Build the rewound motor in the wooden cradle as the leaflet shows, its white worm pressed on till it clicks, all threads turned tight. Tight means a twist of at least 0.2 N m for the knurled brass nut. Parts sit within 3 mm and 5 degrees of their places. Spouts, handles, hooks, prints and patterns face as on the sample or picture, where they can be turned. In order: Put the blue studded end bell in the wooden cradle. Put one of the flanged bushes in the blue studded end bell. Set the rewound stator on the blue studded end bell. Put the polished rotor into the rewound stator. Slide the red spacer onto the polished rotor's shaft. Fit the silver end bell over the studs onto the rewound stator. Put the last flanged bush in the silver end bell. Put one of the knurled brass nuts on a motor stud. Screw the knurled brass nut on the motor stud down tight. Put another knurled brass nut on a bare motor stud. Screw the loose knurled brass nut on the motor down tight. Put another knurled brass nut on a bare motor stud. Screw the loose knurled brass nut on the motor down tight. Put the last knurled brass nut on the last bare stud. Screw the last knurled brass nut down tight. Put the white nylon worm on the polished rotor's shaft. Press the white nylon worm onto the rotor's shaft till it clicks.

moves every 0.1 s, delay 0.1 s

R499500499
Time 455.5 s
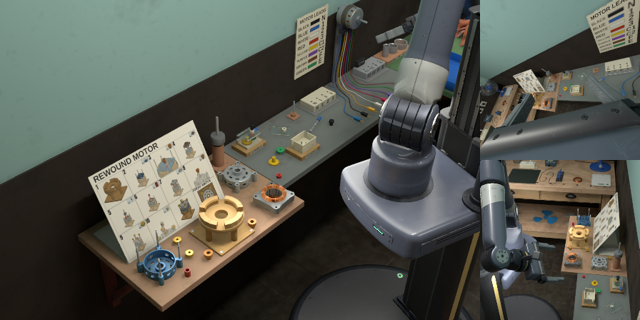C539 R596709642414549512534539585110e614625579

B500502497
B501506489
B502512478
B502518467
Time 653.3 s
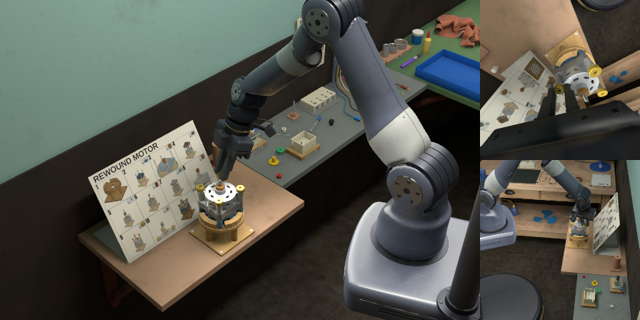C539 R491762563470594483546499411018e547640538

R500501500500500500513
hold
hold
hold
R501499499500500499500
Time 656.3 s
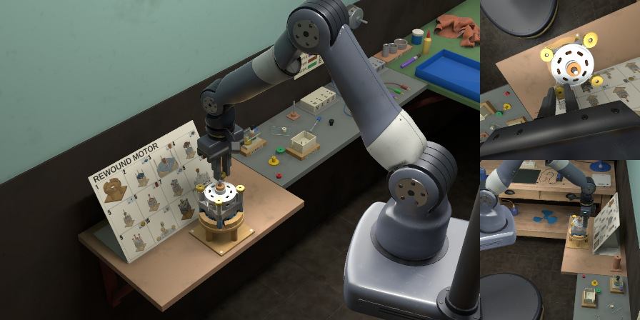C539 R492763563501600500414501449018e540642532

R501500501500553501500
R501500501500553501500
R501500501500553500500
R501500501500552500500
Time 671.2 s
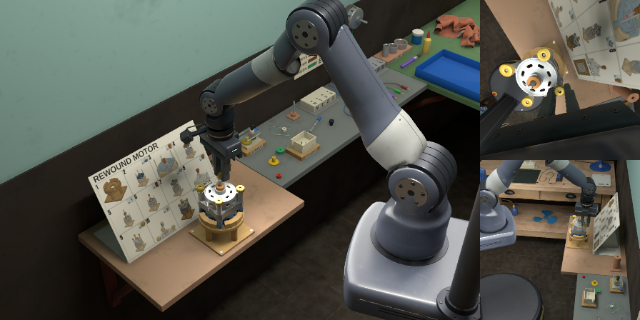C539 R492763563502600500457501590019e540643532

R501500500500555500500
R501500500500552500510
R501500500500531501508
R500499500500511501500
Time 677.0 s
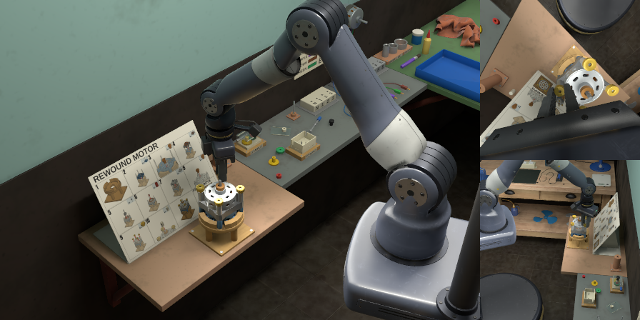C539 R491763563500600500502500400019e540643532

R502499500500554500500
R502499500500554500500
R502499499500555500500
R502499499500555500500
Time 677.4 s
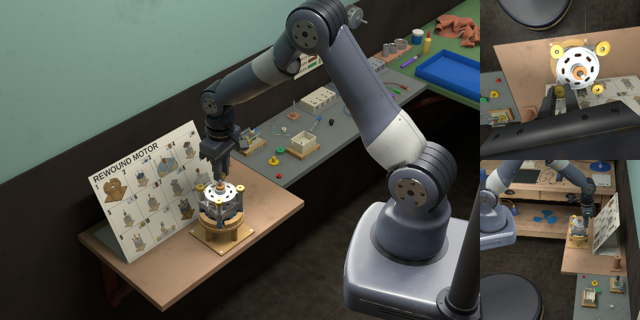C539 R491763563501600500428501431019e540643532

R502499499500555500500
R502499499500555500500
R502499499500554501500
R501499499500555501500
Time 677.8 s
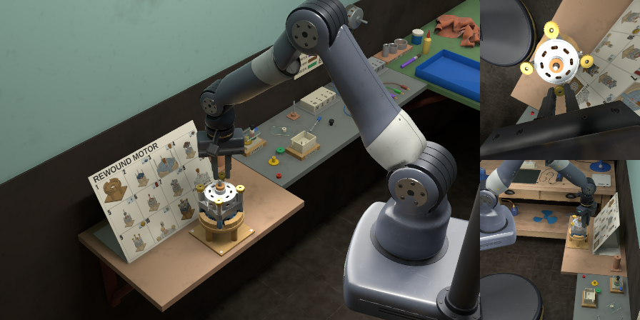C539 R492763564501600500400501508019e540643532

R501499499500555500500
R501499499500555501500
R501499499500555501500
R501499499500556500500
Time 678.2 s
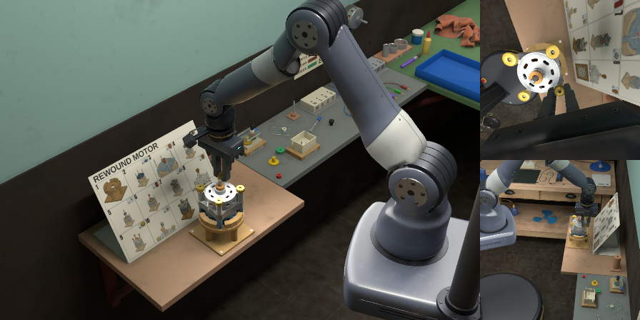C539 R492763563502600500438501579019e540643532

R501499499500556500500
R500499499500556500500
R500499500500553500510
R500499500500534500508
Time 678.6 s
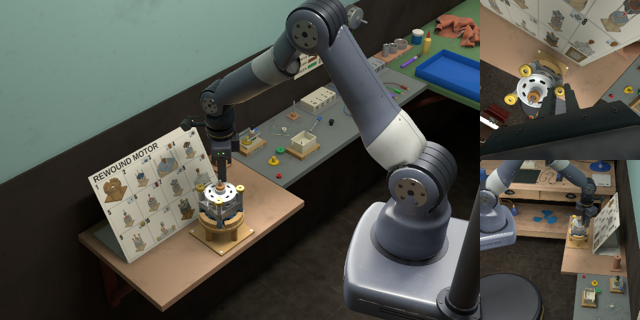C539 R492763563502600499515500599019e540643532

hold
hold
hold
hold
R501500500500479500500
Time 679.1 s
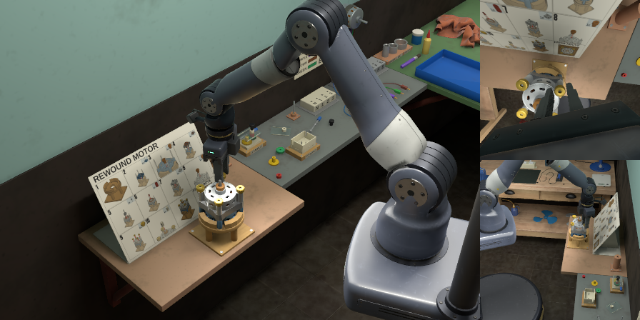C539 R492763563502600499535500594027e540643532

R501500500500457500500
R501499500500449501500
R501499500500449501500
R501499500500449500500
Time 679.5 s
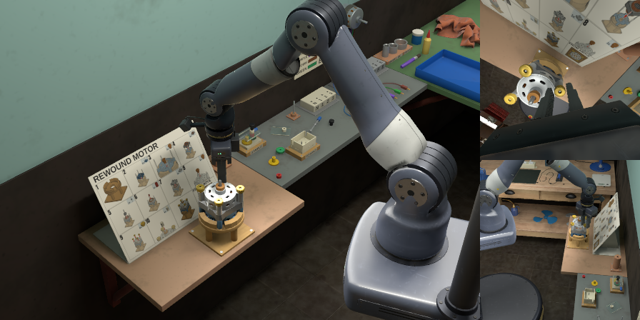C539 R492763563501600500484501599027e540643532

R501500499500449500500
R500500500500448500500
R501499500500449500500
R501499500500449500500
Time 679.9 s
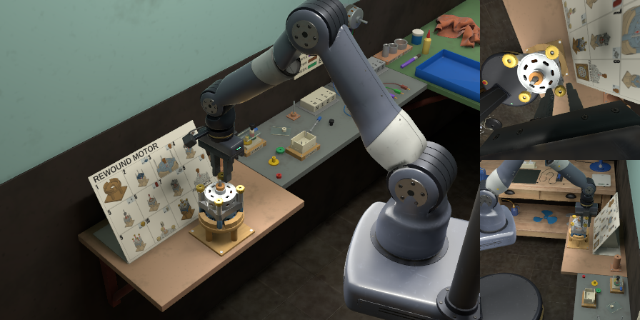C539 R492763563501600500413501550027e540643532

R501499500500449500500
R501499500500448500500
R501499500500448500500
R501500500500449500500
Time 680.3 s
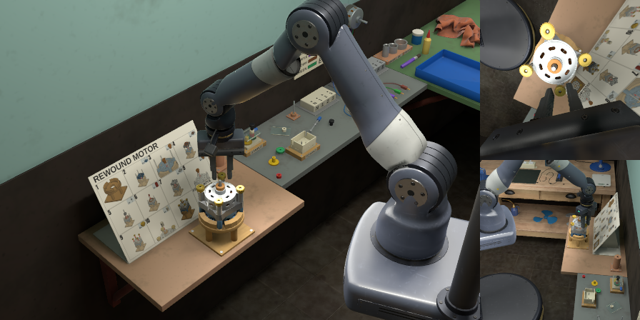C539 R492763563501600500404501474027e540643532

R500500499500449500500
R500500499500448500500
R501499500500449500500
R501499500500449500500
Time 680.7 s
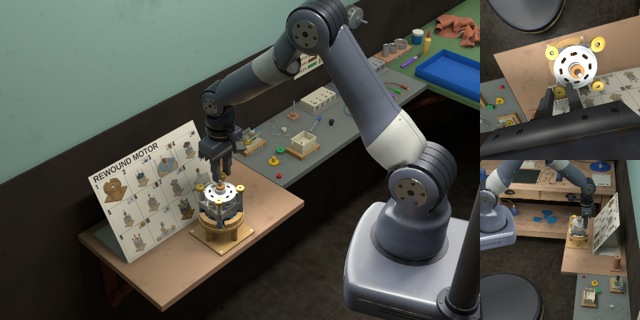C539 R492763563500600500442500418027e540643532

R501499500500448500500
R501499500500448500500
R501500500500449500500
R501500499500449500500
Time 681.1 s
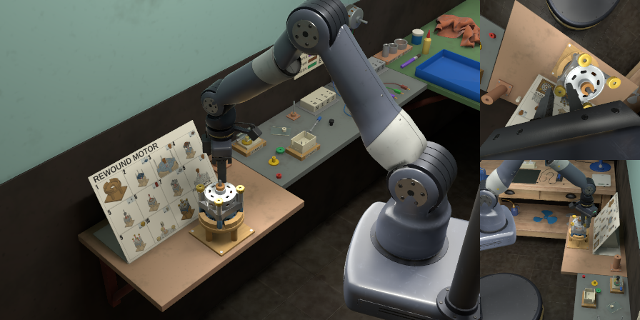C539 R492763563500600499526499403027e540643532

R501499499500448500500
R501499500500449500500
R500499500500452500500
R500500500500470500500
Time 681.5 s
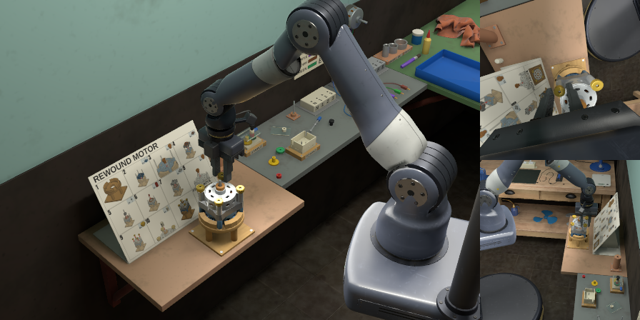C539 R492763563501600499586499449027e540643532

hold
R501499500
R501499500500500500483
hold
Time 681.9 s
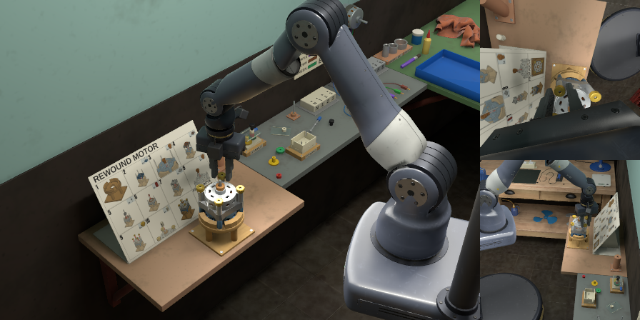C539 R492763563501600499594499465027e540643532

hold
hold
hold
hold
hold
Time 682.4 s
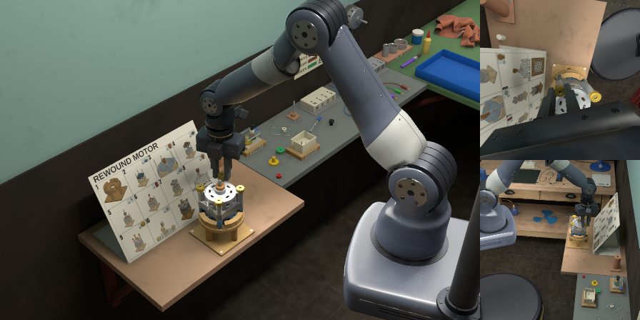C539 R492763563501600499594499465019e540643532

hold
R501499500500521500500
R501499500500542500500
R501499500500550500500
R501499500500551500500
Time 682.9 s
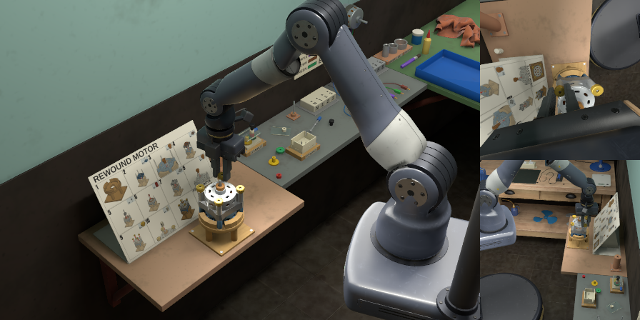C539 R492763563501600499573499432019e540643532

R501499500500553500500
R501499500500553500500
R501499500500553500500
R501499500500551500500
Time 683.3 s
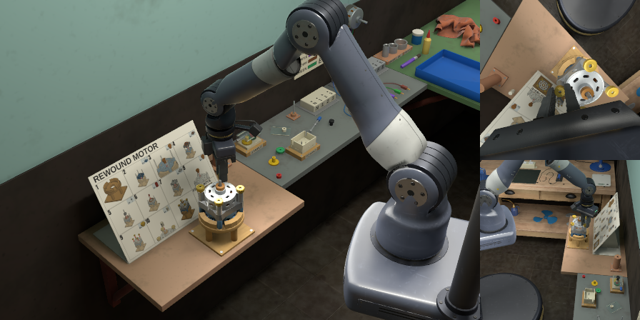C539 R492763563500600499506499400019e540643532

R501499500500546500500
R501499500500541500500
R500499500500534500500
R500499500500524500500
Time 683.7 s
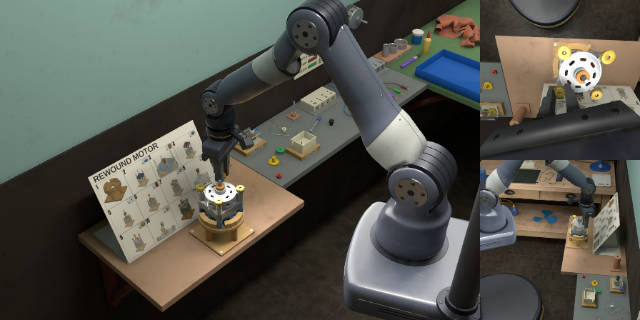C539 R492763563501600500450500413020e540643532

R501499500500514500500
hold
hold
R501499500500519500500
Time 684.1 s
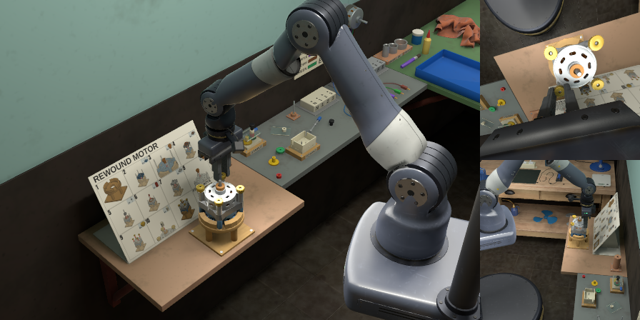C539 R492763563501600500432500427018e540643532

R501499500500538500500
R501499500500540501500
R501500500500534501500
R501500500500521500500
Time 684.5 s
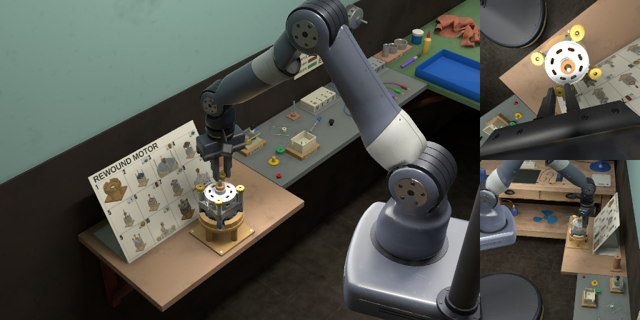C539 R492763563500600500407500464020e540643532

hold
R501499500500503500500
hold
hold
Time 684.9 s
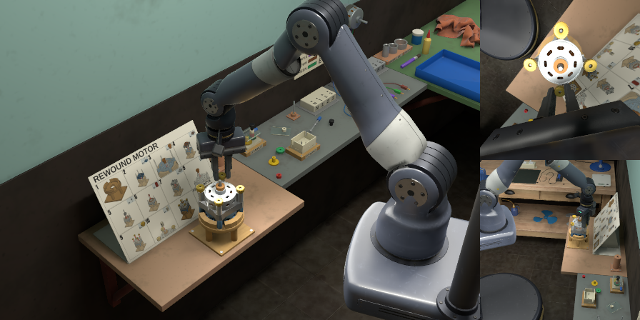C539 R492763563500600500403500475019e540643532

R501499500500508500500
R501499500500515500500
R501499500500514500500
R501500500500509500500
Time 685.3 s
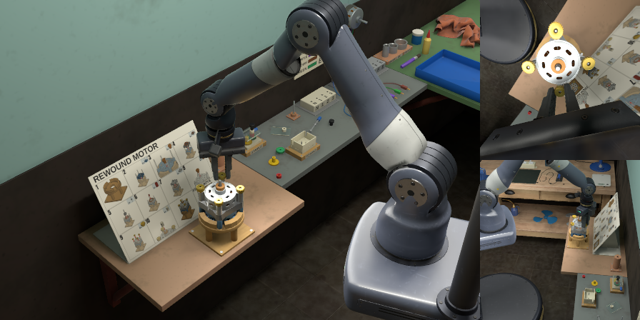C539 R492763563501600500401501487019e540643532

R501500500500505500500
hold
hold
R501500500500500500500
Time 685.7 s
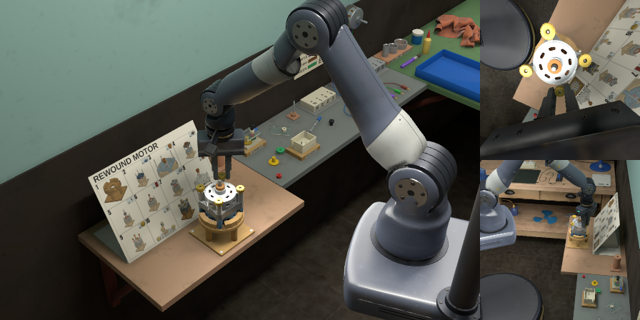C539 R492763563501600500400501493018e540643532

R500499500500498500500
R499499500500496500500
R499499501500494500500
R499499500500495500500
R500499500501497500511
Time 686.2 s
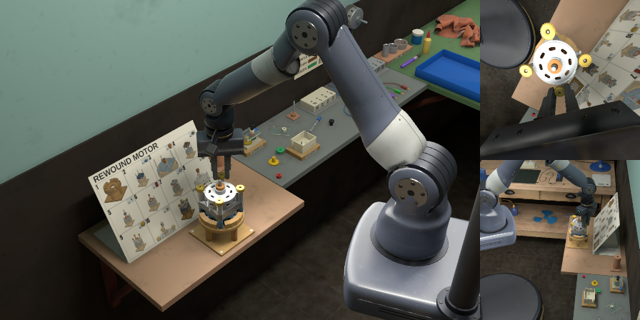C539 R491763563501600499401501488018e539643532

hold
hold
hold
hold
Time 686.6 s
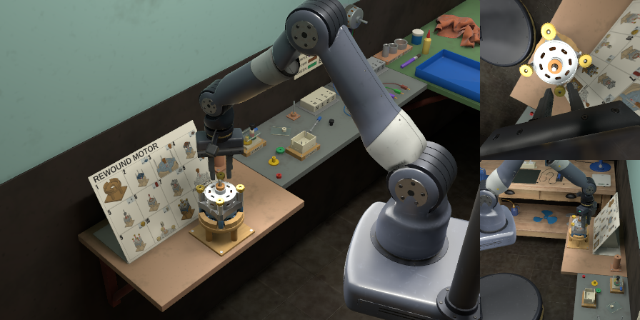C539 R491763563501600500401501487029e539643532

hold
R501500500500483500500
R501500500500466500500
R501500500500460500500
R501499500500460500500
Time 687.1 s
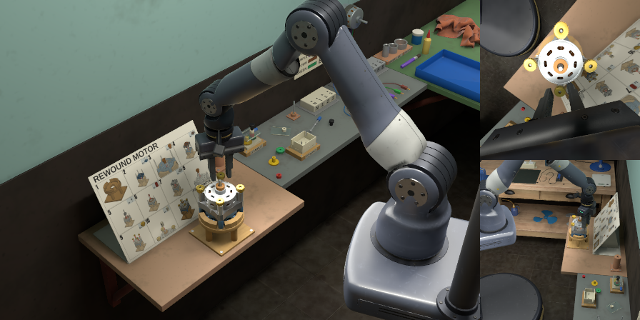C539 R491763563501600500411501455029e539643532

R501499500500460500500
R500498500500463500500
R500492500500478500500
R501486500500492500500
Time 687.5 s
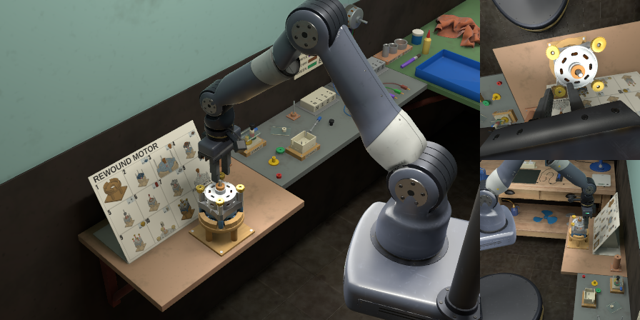C539 R491763563501600500448500414029e540642532

R501483502500497501500
R501485505500495503500
R502490516501491505500
R503498528501487507500
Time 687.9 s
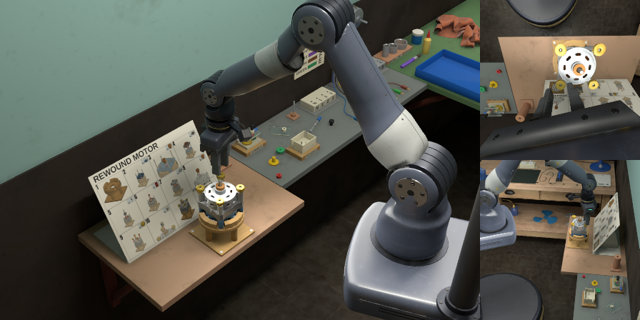C539 R491757565497600500456499410029e544639532

R504506538501485508500
R505512543501484508500
R504517544502484508500
R502519543502484508500
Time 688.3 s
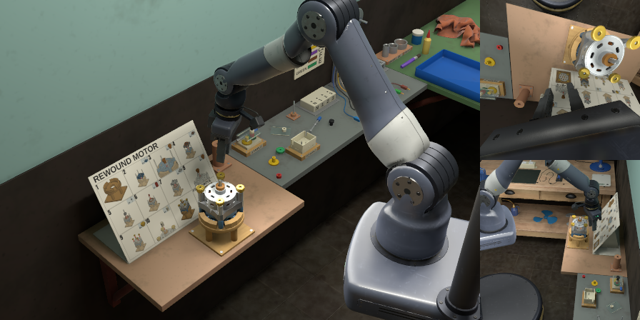C539 R492760582486599499478496403029e546645543

R498520542502484508500
R494520541502484509500
R486522537501484509500
R480522531501485508500
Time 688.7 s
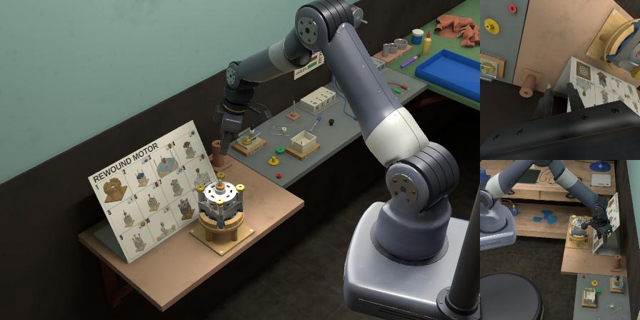C539 R490769601473596496502496400029e545658557

R479521522502487507500
R482520515502490506500
R485521509501494503500
R487522506
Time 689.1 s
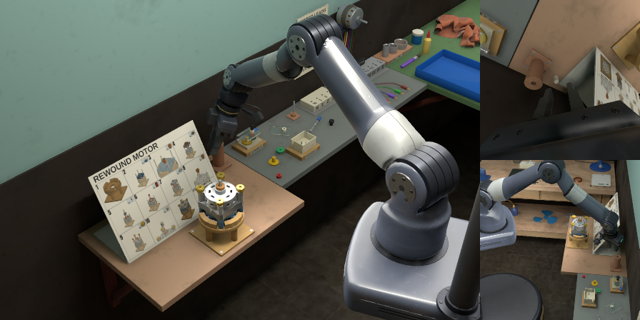C539 R482778609466594492519499402029e542669563

R489521503
R492518501
R495511500
hold
